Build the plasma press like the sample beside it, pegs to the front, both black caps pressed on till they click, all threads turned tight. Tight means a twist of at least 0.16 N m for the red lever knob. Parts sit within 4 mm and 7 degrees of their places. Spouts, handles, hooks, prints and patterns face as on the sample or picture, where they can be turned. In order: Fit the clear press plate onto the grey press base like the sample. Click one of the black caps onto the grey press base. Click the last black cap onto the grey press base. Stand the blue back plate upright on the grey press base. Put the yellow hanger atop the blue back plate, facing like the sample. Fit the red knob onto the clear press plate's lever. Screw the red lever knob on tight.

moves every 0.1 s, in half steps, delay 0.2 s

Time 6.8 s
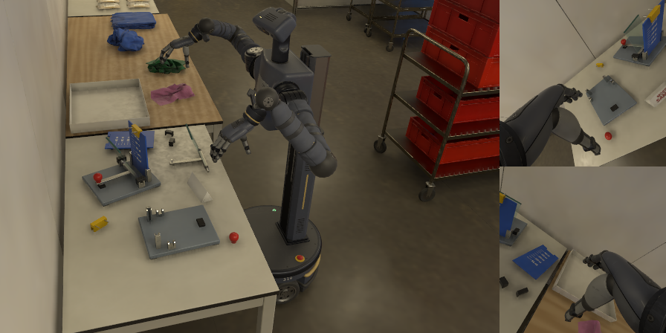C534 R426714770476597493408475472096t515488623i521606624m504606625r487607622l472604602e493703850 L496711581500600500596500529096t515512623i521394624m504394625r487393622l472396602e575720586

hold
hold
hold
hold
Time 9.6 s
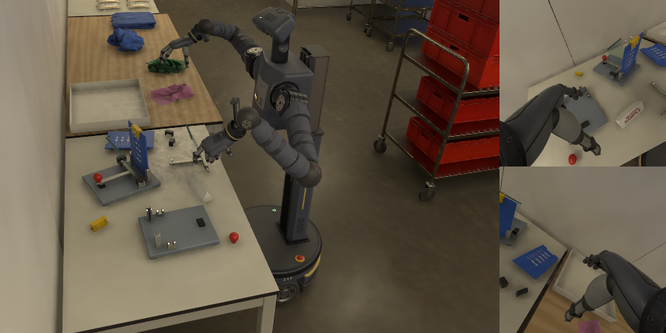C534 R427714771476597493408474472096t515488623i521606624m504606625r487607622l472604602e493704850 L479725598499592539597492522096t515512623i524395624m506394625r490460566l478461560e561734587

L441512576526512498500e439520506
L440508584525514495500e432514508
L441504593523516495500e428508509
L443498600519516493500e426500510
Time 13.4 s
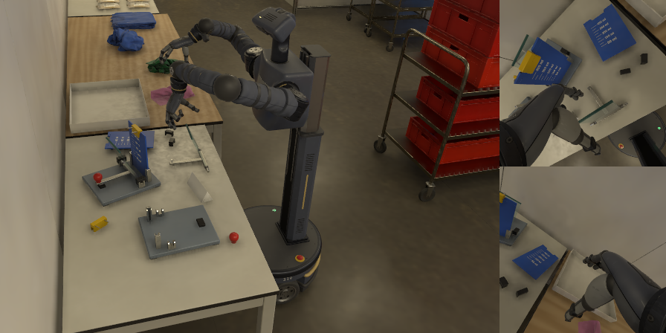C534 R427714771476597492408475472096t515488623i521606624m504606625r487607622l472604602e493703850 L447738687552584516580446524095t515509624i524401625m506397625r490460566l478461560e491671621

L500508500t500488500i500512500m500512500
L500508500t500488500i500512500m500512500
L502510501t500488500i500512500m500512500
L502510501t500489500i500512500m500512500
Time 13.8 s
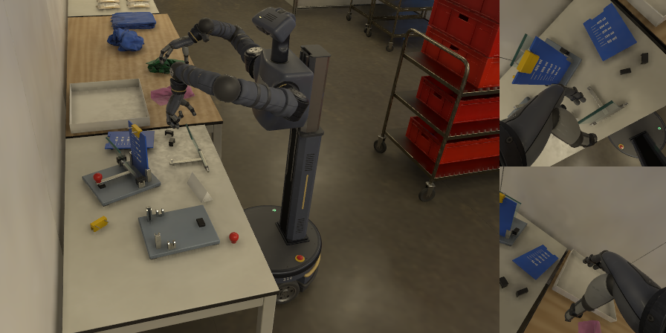C534 R427714771476597492408475472096t515488623i521606624m504606625r487607622l472604602e493703850 L447740687552584516580446524061t515492624i524418625m506414625r490460566l478461560e491672621

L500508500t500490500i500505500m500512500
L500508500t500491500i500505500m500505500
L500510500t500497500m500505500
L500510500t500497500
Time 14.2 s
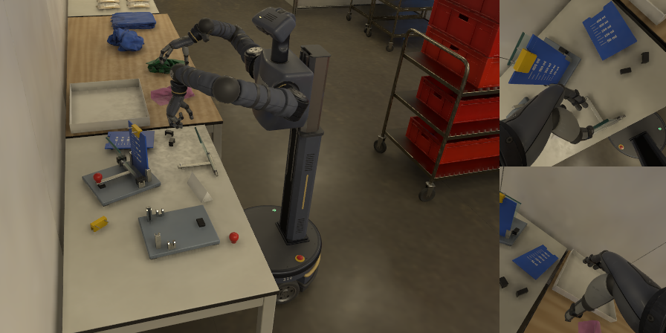C534 R427714771476597492408474472096t515488623i521606624m504606625r487607622l472604602e493703850 L447742687552584516580445524034t515479624i524430625m506429625r490460566l478461560e491673621

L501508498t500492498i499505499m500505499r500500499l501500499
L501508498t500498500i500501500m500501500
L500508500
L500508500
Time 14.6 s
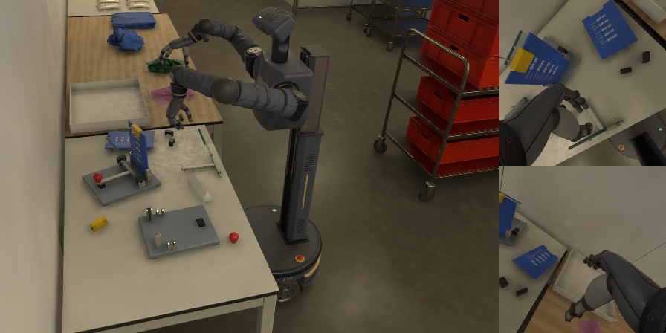C534 R427714771476597492408474472096t515488623i521606624m504606625r487607622l472604602e493703850 L447744687552584516580445524022t515472624i524434625m506434625r490460566l479461560e490674621

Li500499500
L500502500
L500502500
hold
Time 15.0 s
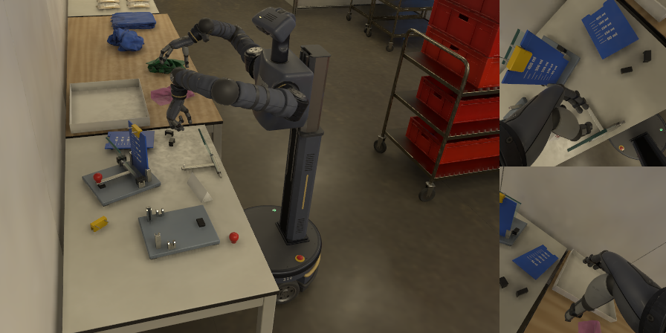C534 R427714771476597492408475472096t515488623i521606624m504606625r487607622l472604602e493703850 L447745687552584516580445524026t515474624i524433625m506433625r490460566l479461559e490675621

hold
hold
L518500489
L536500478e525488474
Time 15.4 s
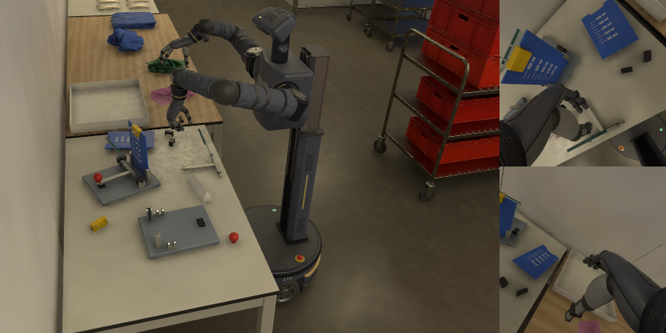C534 R427714771476597492408475472096t515488623i521606624m504606625r487607622l472604602e493703850 L447745687552584516580445524026t515474624i524433625m506433625r490460566l479461559e490675621

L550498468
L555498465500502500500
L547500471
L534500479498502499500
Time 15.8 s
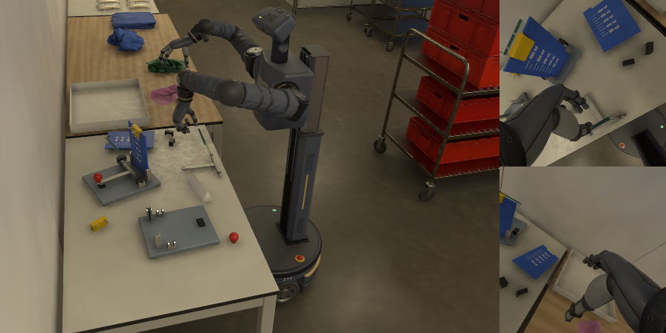C534 R427714771476597492408474472096t515488623i521606624m504606625r487607622l472604602e493703850 L457745681552584516581446524026t515474624i524433625m506433625r490460566l479461559e497673613

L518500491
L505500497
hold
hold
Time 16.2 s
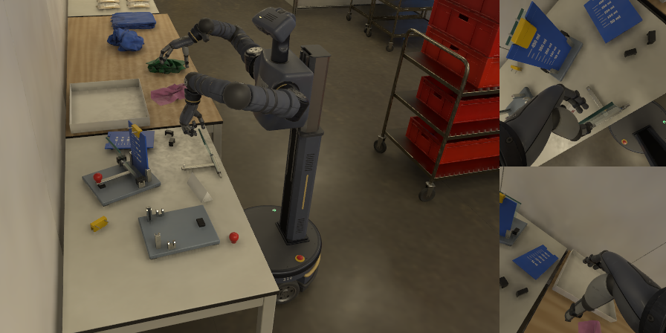C534 R427714771476597492408475472096t515488623i521606624m504606625r487607622l472604602e493703850 L461745678552584515581446523026t515474624i524433625m506433625r490460566l479461559e500673610

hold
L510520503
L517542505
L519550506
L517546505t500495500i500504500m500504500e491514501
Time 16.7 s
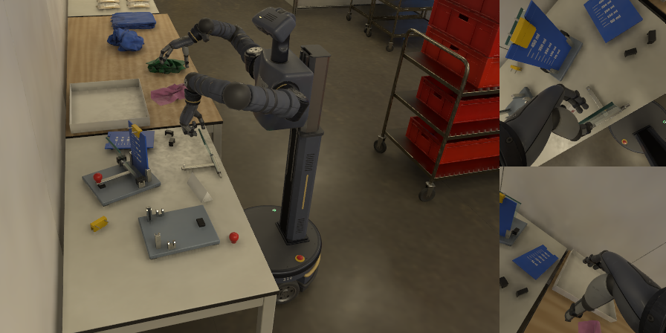C534 R427714771476597492408474472096t515488623i521606624m504606625r487607622l472604602e493703850 L462748678552584515581446524026t515474624i524433625m506433625r490460566l479461559e499675610

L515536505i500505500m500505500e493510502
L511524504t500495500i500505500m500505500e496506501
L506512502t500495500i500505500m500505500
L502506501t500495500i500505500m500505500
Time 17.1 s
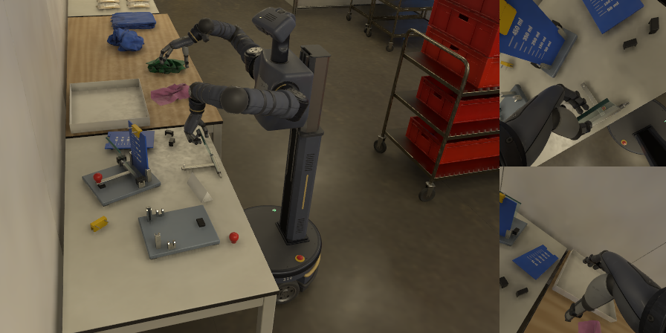C534 R427714771476597492408475472096t515488623i521606624m504606625r487607622l472604602e493703850 L466757679552584515581446523018t515470625i524437625m506437625r490460566l479461559e498677610

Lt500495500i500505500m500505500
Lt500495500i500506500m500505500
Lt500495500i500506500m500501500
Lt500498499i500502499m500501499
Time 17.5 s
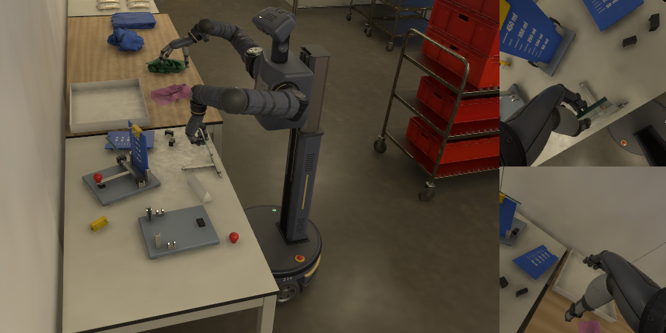C534 R427714771476597492408474472096t515488623i521606624m504606625r487607622l472604602e493703850 L466759680552584515581446523006t515464625i524442626m506443626r490460566l479461559e497677610

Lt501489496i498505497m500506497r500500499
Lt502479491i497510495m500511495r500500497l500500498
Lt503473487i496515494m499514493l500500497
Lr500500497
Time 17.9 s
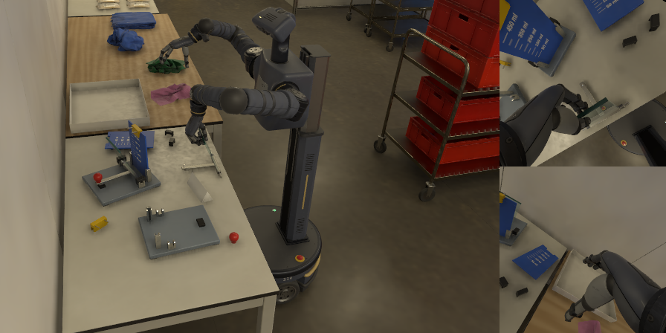C534 R427714771476597492408475472096t515488623i521606624m504606625r487607622l472604602e493703850 L466759680552584515581446524002t515461624i524444625m506444625r490460565l479461559e497677610

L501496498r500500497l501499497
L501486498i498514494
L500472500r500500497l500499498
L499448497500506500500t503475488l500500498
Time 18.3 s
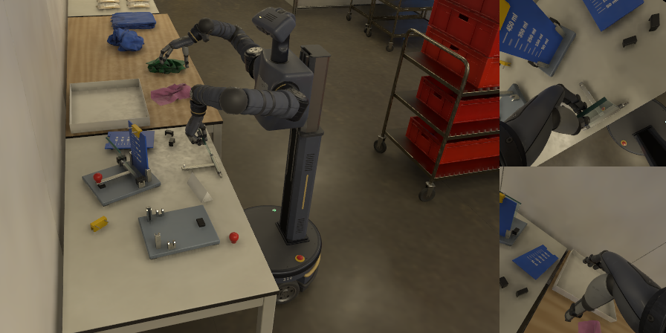C534 R427714771476597492408475472096t515488623i521606624m504606625r487607622l472604602e493703850 L466758679552584515581446524001t515460624i522444626m505445625r491460561l479460555e498677610

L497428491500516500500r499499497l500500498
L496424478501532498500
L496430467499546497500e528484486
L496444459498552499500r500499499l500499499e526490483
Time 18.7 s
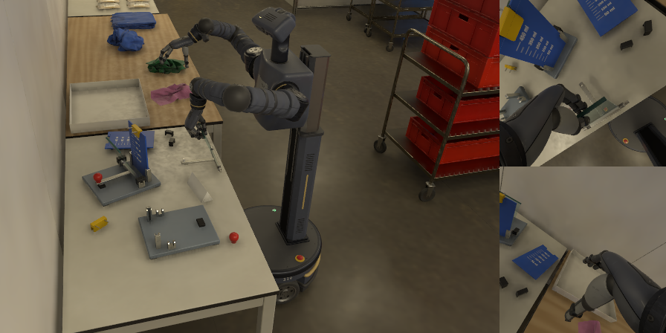C534 R427714771476597492408475472096t515488623i521606624m504606625r487607622l472604602e493703850 L466747678553584510583446517001t515461624i523445625m505445625r490459558l479460553e502673608

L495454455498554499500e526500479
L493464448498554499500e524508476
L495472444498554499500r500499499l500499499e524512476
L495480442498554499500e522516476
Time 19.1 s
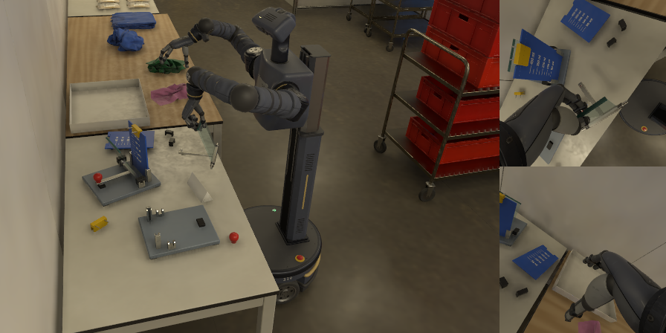C534 R427714771476597492408475472096t515488623i521606624m504606625r487607622l472604602e493704850 L465735668553584488583446484001t515461624i523445625m505445625r490458557l478459552e508673603

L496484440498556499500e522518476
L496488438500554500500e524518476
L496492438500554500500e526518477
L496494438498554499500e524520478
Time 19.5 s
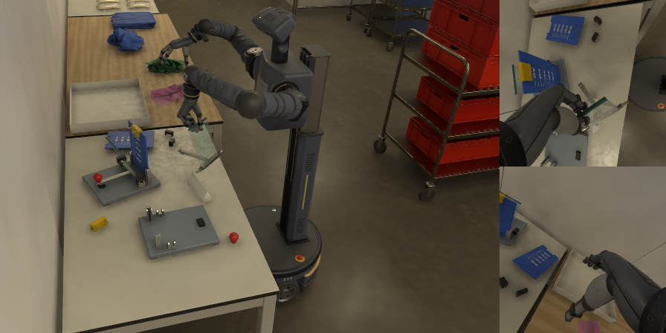C534 R426714770476597492408474472096t515488623i521606624m504606625r487607622l472604602e493703850 L463731654543584467570446453001t515461624i523445625m505445625r490458556l478458551e514677598

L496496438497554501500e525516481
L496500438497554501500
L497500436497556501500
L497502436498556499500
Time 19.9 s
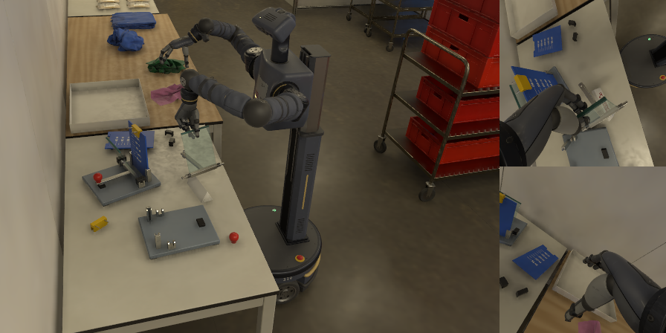C534 R426714770476597492408475472096t515488623i521606624m504606625r487607622l472604602e493703850 L462731639526584453546446430001t515461624i523445625m505445625r490458556l478458551e519681593

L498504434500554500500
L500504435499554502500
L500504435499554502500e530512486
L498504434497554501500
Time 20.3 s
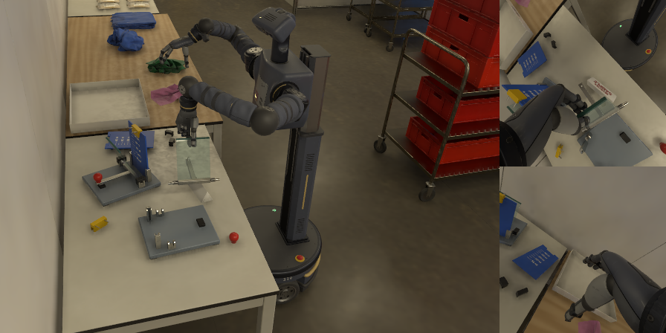C534 R426714771476597492408475472096t515488623i521606624m504606625r487607622l472604602e493703850 L460732625505584446515446417001t515461624i523445625m505445625r490458556l478458551e526686589

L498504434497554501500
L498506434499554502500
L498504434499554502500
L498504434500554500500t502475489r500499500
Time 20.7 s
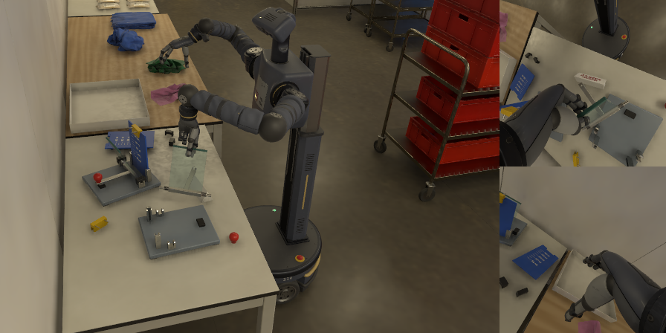C534 R427714771476597492408475472096t515488623i521606624m504606625r487607622l472604602e493703850 L459734610482584448481446418001t515461624i523445625m505445625r490458556l478458551e532690586

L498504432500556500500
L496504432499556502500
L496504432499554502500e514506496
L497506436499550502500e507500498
